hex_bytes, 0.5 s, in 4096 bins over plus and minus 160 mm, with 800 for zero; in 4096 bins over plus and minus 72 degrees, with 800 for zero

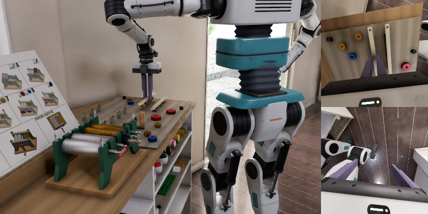R 591 560 1467, -2 94 -33, 90 16 40, 128. L -68 375 1374, 0 100 -1, 95 -1 -31, 13. Base. Camera 1175, -1 30 95, 100 2 0

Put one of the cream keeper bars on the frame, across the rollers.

8008008008008008000007FD9094A0800800800FFF800800800
